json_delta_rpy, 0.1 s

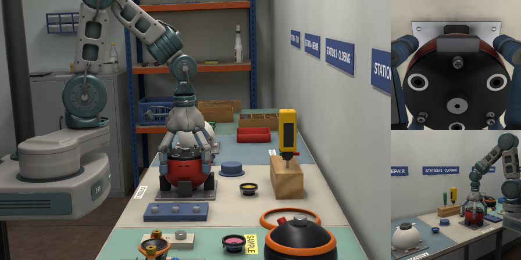R 362 220 83, 0 0 -100, 71 71 0, 138, tips 0 -79 158, 79 0 158, 0 78 158, -77 0 158. Base. Camera 505 -1195 467, -8 98 -20, 100 7 -4

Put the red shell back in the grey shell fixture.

{"arm": {"grip": 0.93}}
